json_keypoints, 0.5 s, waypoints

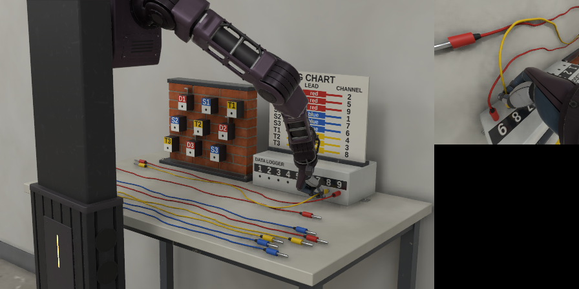R 508 -300 33, 67 -40 -62, -9 79 -60, 0, tips 18 37 103, 15 41 105, 6 37 53, -8 34 48, -18 34 44. Base. Camera -911 -1336 561, 68 70 -22, 72 -70 0
{"arm": {"points": [426.8, -252.0, 107.4, 508.4, -307.7, 38.7, 506.6, -291.8, 26.6], "thumb": [18.4, 37.5, 102.8], "index": [15.5, 41.0, 104.8], "middle": [5.6, 37.3, 52.9], "ring": [-8.0, 34.3, 47.9], "little": [-18.1, 34.3, 43.6]}, "base": [0.0, 0.0, 0.000]}

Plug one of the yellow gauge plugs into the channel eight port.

{"arm": {"points": [440.3, -248.9, 110.4, 523.4, -303.8, 42.8, 521.8, -287.9, 30.8], "thumb": [14.5, 53.1, 95.9], "index": [17.6, 22.8, 95.7], "middle": [5.6, 37.4, 52.9], "ring": [-9.0, 35.2, 47.1], "little": [-17.9, 34.4, 43.6]}, "base": [0.1, 0.1, 0.001]}
